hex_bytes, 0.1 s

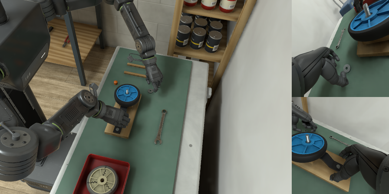R -71 813 521, 7 93 36, 97 2 -23, 63, tips 13 2 105, 18 77 105, 3 78 105, -11 78 102, -23 80 90. L 71 847 706, 2 100 -5, -46 6 89, 23, tips 13 -15 90, 14 -64 92, 5 -37 62, -8 -34 55, -18 -33 50. Base. Camera 886, 4 79 61, 100 -5 0

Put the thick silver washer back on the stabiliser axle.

7FC7FD7FD80080080031D800800800800800800800800800800800800800800800800800800800800800B6B800800800800800800800800800800800800800800800800800800
